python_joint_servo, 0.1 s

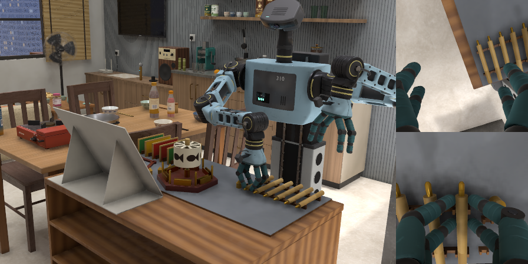R joints 66 -9 -80 71 63 -95 168, 409 129 30, 1 0 -100, -1 -100 0, 15, tips 19 -15 131, 19 15 131, -19 15 131, -19 -15 131. L joints 83 88 -62 112 97 -99 94, 413 400 238, 16 -7 -98, -36 -93 1, 107, tips 19 61 131, 19 -61 131, -19 -61 131, -19 61 131. Torso joints 695. Base. Camera 1582 962 590, -71 -66 -25, -68 73 2
right.servo_j([1.155, -0.163, -1.403, 1.247, 1.097, -1.650, 2.935])
right.gripper.move(0.015)
right.move_thumb(0.019, -0.015, 0.131)
right.move_index(0.019, 0.015, 0.131)
right.move_middle(-0.019, 0.015, 0.131)
right.move_ring(-0.019, -0.015, 0.131)
left.servo_j([1.443, 1.539, -1.076, 1.959, 1.700, -1.734, 1.647])
left.gripper.move(0.107)
left.move_thumb(0.019, 0.061, 0.131)
left.move_index(0.019, -0.061, 0.131)
left.move_middle(-0.019, -0.061, 0.131)
left.move_ring(-0.019, 0.061, 0.131)
torso.move(0.695)
base.move(0.000, 0.000, 0.000)

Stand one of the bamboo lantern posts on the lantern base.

right.servo_j([1.157, -0.165, -1.401, 1.247, 1.098, -1.653, 2.937])
right.gripper.move(0.000)
right.move_index(0.019, 0.014, 0.131)
right.move_middle(-0.019, 0.014, 0.131)
right.move_ring(-0.019, -0.014, 0.131)
left.move_thumb(0.019, 0.062, 0.131)
left.move_ring(-0.019, 0.062, 0.131)
